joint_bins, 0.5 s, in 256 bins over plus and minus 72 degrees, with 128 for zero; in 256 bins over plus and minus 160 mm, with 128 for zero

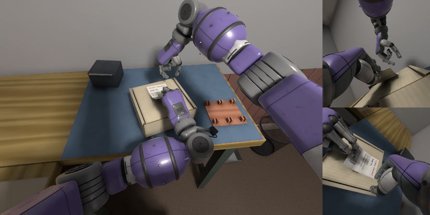R joints 84 18 -51 53 75 -90 -65, 583 -117 140, 8 -24 -97, 1 97 -24, 13, tips 15 27 124, 15 66 125, 7 43 74, -10 40 66. L joints 47 -2 -80 88 -63 -99 83, 476 -78 126, 82 27 -50, -47 -15 -87, 0, tips 15 -39 123, 26 -48 125, 7 -51 125, -10 -43 56. Torso joints 524. Base. Camera 99 -11 494, 66 -9 -75, -13 -99 0

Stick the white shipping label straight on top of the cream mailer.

125 121 126 127 124 133 133 35 128 128 128 128 128 128 128 128 128 128 128 128 131 127 125 125 130 125 130 0 128 128 128 128 128 128 128 128 128 128 128 128 128 128 128 128
